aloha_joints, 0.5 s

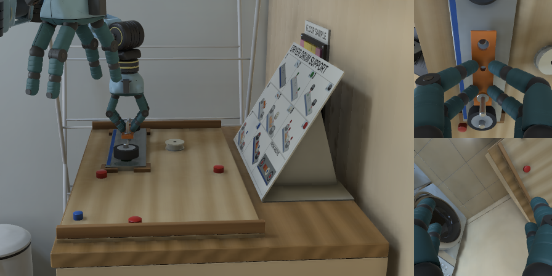R joints 119 -8 -120 31 -47 99 125, 569 -20 305, 0 0 -100, 0 100 0, 112, tips 19 -66 131, 19 66 131, -19 66 131, -19 -66 131. L joints 82 118 -95 124 -94 79 42, 267 489 72, 0 0 -100, 82 58 0, 11, tips 19 14 128, 19 -13 129, -19 -13 129, -19 13 129. Torso joints 736. Base. Camera 1146 -657 473, -47 83 -29, 87 50 1
[1.438, 2.060, -1.652, 2.166, -1.636, 1.371, 0.725, 0.10, 0.019, 0.014, 0.128, 0.019, -0.013, 0.129, -0.019, -0.013, 0.129, -0.019, 0.013, 0.129, 2.076, -0.138, -2.096, 0.547, -0.821, 1.722, 2.178, 1.00, 0.019, -0.066, 0.131, 0.019, 0.066, 0.131, -0.019, 0.066, 0.131, -0.019, -0.066, 0.131, 0.736, 0.000, 0.000, 0.000]

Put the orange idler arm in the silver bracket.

[1.404, 2.040, -1.714, 2.151, -1.673, 1.286, 0.736, 0.00, 0.019, -0.009, 0.115, 0.019, 0.024, 0.102, -0.019, 0.024, 0.102, -0.019, -0.023, 0.103, 2.077, -0.137, -2.096, 0.550, -0.821, 1.721, 2.179, 1.00, 0.019, -0.066, 0.131, 0.019, 0.066, 0.131, -0.019, 0.066, 0.131, -0.019, -0.066, 0.131, 0.736, 0.000, 0.000, 0.000]
